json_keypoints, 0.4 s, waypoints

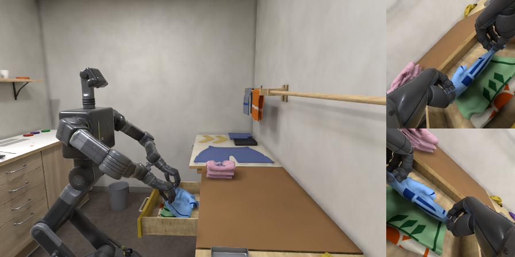R 437 -77 792, 20 1 -98, 98 7 20, 0, tips 17 44 122, 21 58 125, 4 58 125, -13 53 122, -28 55 110. L 437 103 792, 20 -6 -98, -94 28 -21, 0, tips 17 -44 122, 21 -59 125, 4 -57 125, -12 -53 122, -27 -55 109. Base. Camera 656 -1221 1390, -7 98 -18, 100 7 -1
{"right": {"points": [412.6, -78.7, 909.8, 427.2, -77.9, 790.3, 446.8, -76.4, 794.4], "thumb": [17.1, 44.3, 121.5], "index": [21.5, 58.2, 125.4], "middle": [4.0, 58.1, 124.7], "ring": [-12.6, 53.2, 121.5], "little": [-27.7, 55.2, 109.6]}, "left": {"points": [412.5, 110.7, 909.7, 427.2, 105.7, 790.3, 446.0, 100.2, 794.5], "thumb": [16.7, -44.1, 121.9], "index": [21.2, -58.7, 125.3], "middle": [4.0, -57.3, 124.6], "ring": [-12.1, -52.8, 122.0], "little": [-27.1, -55.0, 109.1]}, "base": [0.0, 0.0, 0.000]}

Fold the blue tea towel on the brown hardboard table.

{"right": {"points": [437.7, -78.5, 959.1, 456.6, -77.1, 840.1, 476.0, -75.6, 844.9], "thumb": [17.2, 54.7, 117.2], "index": [20.7, 48.0, 122.0], "middle": [4.3, 53.7, 122.8], "ring": [-12.6, 53.1, 121.6], "little": [-27.6, 56.0, 109.6]}, "left": {"points": [438.0, 112.1, 959.5, 456.4, 106.0, 840.6, 475.0, 100.5, 845.5], "thumb": [17.4, -56.1, 116.8], "index": [20.4, -47.8, 121.2], "middle": [4.2, -52.8, 122.6], "ring": [-12.1, -52.7, 122.0], "little": [-27.2, -54.9, 109.1]}, "base": [0.0, 0.1, 0.000]}
